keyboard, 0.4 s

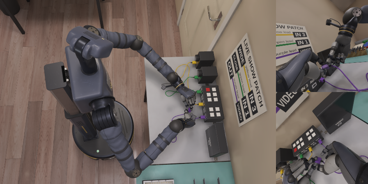R 352 1397 438, 17 49 86, 69 57 -45, 19, tips 14 23 125, 15 70 125, 6 44 74, -10 40 66, -21 39 60. L 360 1398 467, 33 60 -73, -51 77 40, 1, tips 16 -35 124, 18 -56 126, 6 -45 63, -10 -43 55, -22 -42 51. Base. Camera 2322, 3 93 38, 100 -3 0

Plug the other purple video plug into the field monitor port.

R> d2 f5 w8 x1 L> x1
